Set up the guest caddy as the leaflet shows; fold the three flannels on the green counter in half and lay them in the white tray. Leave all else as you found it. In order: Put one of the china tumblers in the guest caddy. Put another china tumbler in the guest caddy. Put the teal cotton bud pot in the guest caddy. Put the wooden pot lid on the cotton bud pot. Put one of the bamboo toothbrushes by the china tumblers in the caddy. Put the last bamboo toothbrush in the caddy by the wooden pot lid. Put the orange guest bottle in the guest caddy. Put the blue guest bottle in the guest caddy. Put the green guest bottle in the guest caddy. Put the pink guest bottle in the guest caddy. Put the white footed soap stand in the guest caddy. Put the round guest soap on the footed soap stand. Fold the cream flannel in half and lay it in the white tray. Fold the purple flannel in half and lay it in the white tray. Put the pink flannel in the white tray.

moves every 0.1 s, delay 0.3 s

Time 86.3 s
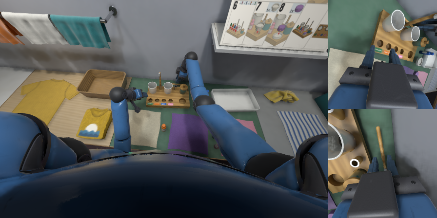C562 R526664405475596513510489599027e547611318 L466647355531580552592460507042e446649262

L498500498506510514500
L498500499506509513500
L498500499505507510500
L498500499503505507500
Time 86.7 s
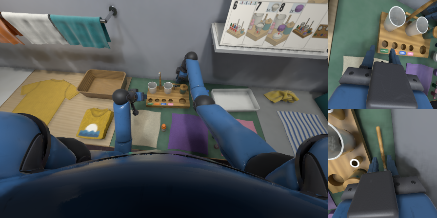C562 R526664405475596513510489599027e547611318 L464647354520580556598484487045e447649258

L499500499502503504500
hold
hold
hold
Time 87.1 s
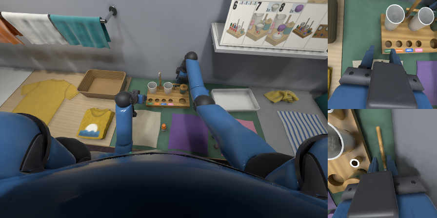C562 R526664405475596513510489599027e547611318 L464647354515579560597499476045e447649256

R499502500
R498506500501500500500
R497510501
R497513501
R496515502
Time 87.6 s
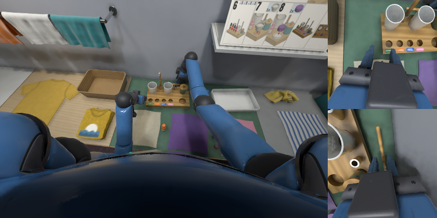C562 R526664406475596513510489599027e547612318 L464647354515579560597500476045e447649255

R496515502501501500500
R497512501
R498509500
R498508501
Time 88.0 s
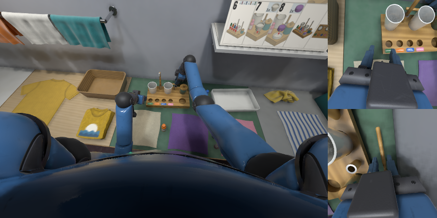C562 R524671406475596514511488599027e546611318 L464647354515579560597500476045e447649255

R498507501
R498506501
R499504501
R499502501
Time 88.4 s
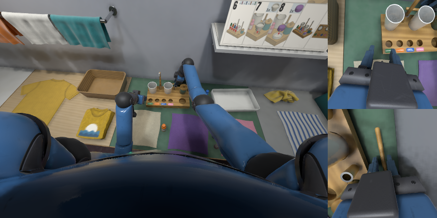C562 R523675407476596515511488599027e546610319 L464647354515579560597500476045e447649255

hold
hold
R500499499500500500495
hold
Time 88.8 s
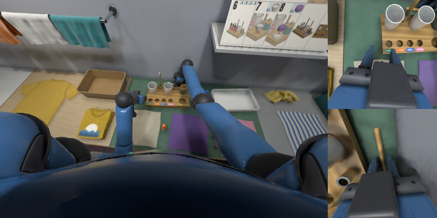C562 R523677407476596515511487599027e546609320 L464647354515579560597500476045e447649255

R500500500
hold
hold
R500500500500500500495
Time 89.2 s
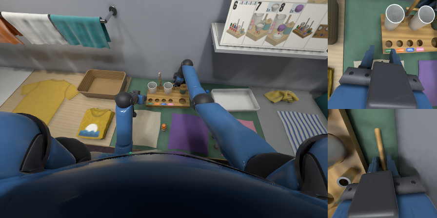C562 R523677407476596515511487599027e546609319 L464647354515579560597500476045e447649255

hold
R500499500500500500495
hold
R500500499500500500496
